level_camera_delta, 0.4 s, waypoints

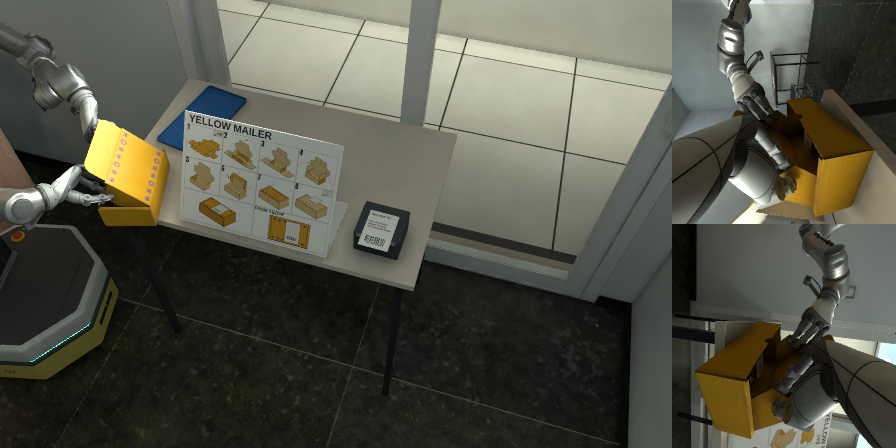R -594 1183 1023, 84 52 14, -10 -10 99, 0, tips 16 36 133, 23 50 134, 6 51 135, -12 70 131. L -593 1185 1197, 84 52 -14, 10 10 99, 0, tips 16 -35 133, 23 -50 134, 7 -49 135, -11 -63 131. Base. Camera 2090, -1 79 61, 100 1 0

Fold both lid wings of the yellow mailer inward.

R496516500500500482500t500512496i499492496m500498499r500500500 L494516500501500482500t501488497i499507497m500501499r500501500 B500500500
